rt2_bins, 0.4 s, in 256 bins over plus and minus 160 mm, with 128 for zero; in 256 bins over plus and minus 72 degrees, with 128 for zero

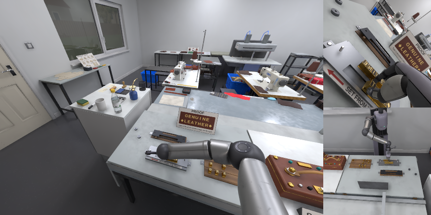R 539 -30 46, -2 2 -100, 94 -33 -2, 4, tips 13 28 104, 13 52 106, 6 38 52, -8 36 47. Base. Camera 140 -1 672, 82 0 -57, 0 -100 0

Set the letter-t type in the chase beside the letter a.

0 127 125 123 128 128 128 255 128 128 128 128 128 128 128 128 128 128 128 128 128 128 128
